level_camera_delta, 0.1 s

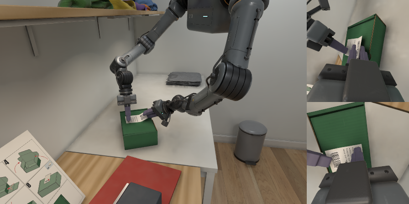R -142 485 848, 6 94 -34, -97 -2 -23, 0. L -48 480 874, -78 47 40, 56 82 14, 13. Base. Camera 582, -1 42 91, 100 3 0

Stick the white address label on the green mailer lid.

R500502501500500500501 L533504498 B500500500
